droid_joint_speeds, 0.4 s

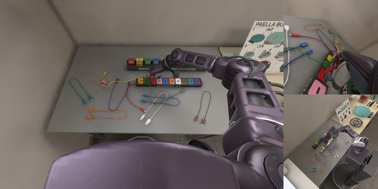R joints 71 34 -100 72 123 -44 -74, 511 -72 860, 1 6 -100, 1 100 6, 6, tips 15 25 91, 16 50 92, 6 38 53, -8 36 47, -18 35 43. Torso joints 730. Base. Head 0 63. Camera 114 -3 1431, 45 0 -89, 0 -100 0

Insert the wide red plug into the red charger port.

[-0.03, -0.05, 0.04, -0.12, 0.03, -0.06, -0.06, 1.00, 0.002, 0.005, -0.004, 0.002, -0.005, -0.006, 0.000, 0.000, 0.000, 0.000, 0.000, 0.000, 0.000, 0.000, 0.000, 0.000, 0.000, 0.000, 0.000, 0.00, 0.00]
